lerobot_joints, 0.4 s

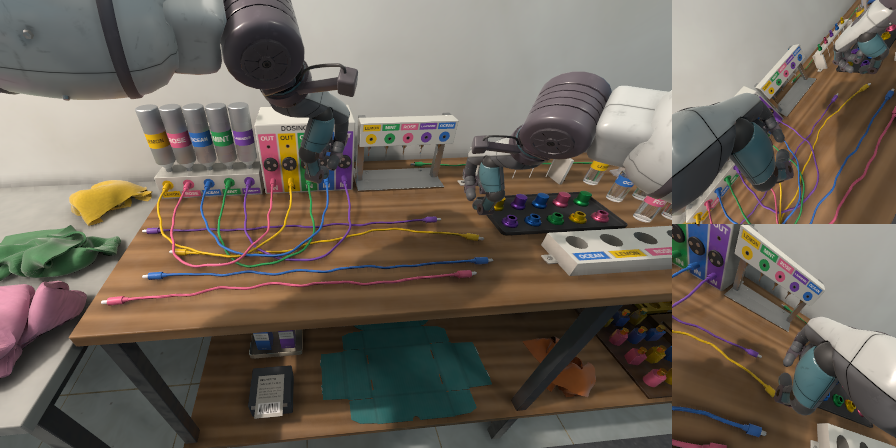R joints 131 67 -94 115 59 -70 60, 760 -334 888, 1 -3 -100, 99 -11 1, 5, tips 24 40 133, 27 77 135, 9 54 92. L joints 151 34 -106 112 77 -58 57, 736 -27 987, 2 1 -100, -89 45 -1, 5, tips 24 -40 133, 27 -76 135, 8 -54 93. Torso joints 286. Base. Head -5 38. Camera 262 -7 1248, 78 -6 -62, -8 -100 0
{"right_j1.pos": 130.9, "right_j2.pos": 67.1, "right_j3.pos": -94.0, "right_j4.pos": 114.9, "right_j5.pos": 59.2, "right_j6.pos": -69.8, "right_j7.pos": 59.8, "right_grip.pos": 4, "right_thumb_x.pos": 23.9, "right_thumb_y.pos": 40.5, "right_thumb_z.pos": 133.1, "right_index_x.pos": 26.7, "right_index_y.pos": 76.6, "right_index_z.pos": 135.5, "right_middle_x.pos": 8.8, "right_middle_y.pos": 54.4, "right_middle_z.pos": 92.5, "left_j1.pos": 151.3, "left_j2.pos": 34.0, "left_j3.pos": -106.1, "left_j4.pos": 111.6, "left_j5.pos": 77.0, "left_j6.pos": -58.2, "left_j7.pos": 57.4, "left_grip.pos": 4, "left_thumb_x.pos": 23.8, "left_thumb_y.pos": -40.0, "left_thumb_z.pos": 133.2, "left_index_x.pos": 26.6, "left_index_y.pos": -76.4, "left_index_z.pos": 135.1, "left_middle_x.pos": 8.3, "left_middle_y.pos": -54.1, "left_middle_z.pos": 92.7, "t1.pos": 286.3, "forward.pos": 0.0, "left.pos": 0.0, "turn_left.pos": 0.0, "pan.pos": -4.6, "tilt.pos": 38.2}

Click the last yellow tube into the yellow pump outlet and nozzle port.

{"right_j1.pos": 129.0, "right_j2.pos": 70.1, "right_j3.pos": -94.3, "right_j4.pos": 115.5, "right_j5.pos": 56.8, "right_j6.pos": -72.4, "right_j7.pos": 68.3, "right_grip.pos": 4, "right_thumb_x.pos": 23.9, "right_thumb_y.pos": 39.9, "right_thumb_z.pos": 133.0, "right_index_x.pos": 26.7, "right_index_y.pos": 76.7, "right_index_z.pos": 135.5, "right_middle_x.pos": 8.8, "right_middle_y.pos": 54.0, "right_middle_z.pos": 92.7, "left_j1.pos": 151.9, "left_j2.pos": 30.1, "left_j3.pos": -105.8, "left_j4.pos": 112.3, "left_j5.pos": 75.2, "left_j6.pos": -62.4, "left_j7.pos": 69.2, "left_grip.pos": 4, "left_thumb_x.pos": 23.8, "left_thumb_y.pos": -39.9, "left_thumb_z.pos": 133.2, "left_index_x.pos": 26.5, "left_index_y.pos": -76.5, "left_index_z.pos": 135.1, "left_middle_x.pos": 8.0, "left_middle_y.pos": -54.3, "left_middle_z.pos": 92.5, "t1.pos": 286.5, "forward.pos": 0.1, "left.pos": 0.0, "turn_left.pos": 0.0, "pan.pos": -4.5, "tilt.pos": 38.2}
